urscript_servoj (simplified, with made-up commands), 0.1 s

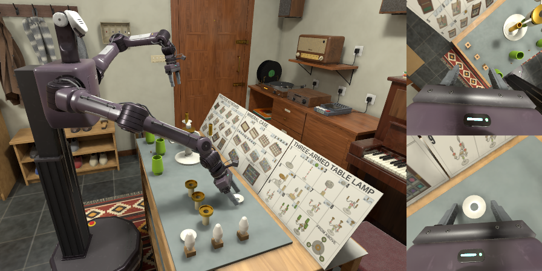R joints 81 30 -121 46 -32 -8 135, 740 -364 35, 55 -19 -81, -33 -94 0, 78. L joints 143 54 -132 88 -82 29 86, 531 362 370, 18 -11 -98, -53 -85 0, 70. Torso joints 758. Base. Camera 450 -1202 714, 15 90 -41, 99 -16 1
right: servoj([1.4140, 0.5156, -2.1065, 0.8056, -0.5622, -0.1432, 2.3606])
right: rq_move(75)
left: servoj([2.4974, 0.9489, -2.3011, 1.5423, -1.4364, 0.5062, 1.4993])
left: rq_move(93)
set_torso([0.758])
set_base([0.000, 0.000, 0.0000])

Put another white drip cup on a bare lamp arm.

right: servoj([1.3916, 0.4882, -2.1017, 0.7493, -0.5560, -0.1260, 2.3556])
left: servoj([2.4990, 0.9506, -2.3008, 1.5447, -1.4374, 0.5057, 1.4999])
set_base([0.000, 0.000, 0.0003])
